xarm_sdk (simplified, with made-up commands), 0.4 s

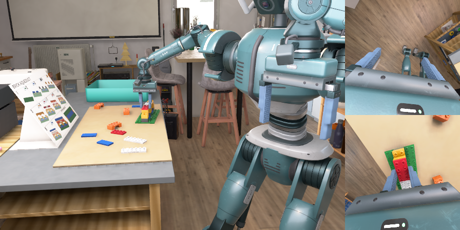R 60 -691 85, 0 -1 -100, 71 -71 1, 31. L 402 272 302, 1 -1 -100, 0 -100 1, 110. Base. Camera 921 552 487, -61 -74 -29, -77 64 -2
right.set_servo_cartesian([59.9, -690.7, 84.8, 179.6, 0.3, 44.9])
right.set_gripper_position(241)
left.set_servo_cartesian([401.6, 272.5, 302.4, 179.6, -0.4, 0.0])
left.set_gripper_position(850)
base.move(0.0, 0.0, 0.0)

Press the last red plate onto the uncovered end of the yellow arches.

right.set_servo_cartesian([59.9, -690.8, 86.9, 179.6, 0.3, 45.2])
right.set_gripper_position(339)
left.set_servo_cartesian([401.6, 272.5, 302.2, 179.6, -0.4, 0.0])
base.move(0.0, 0.1, 0.0)
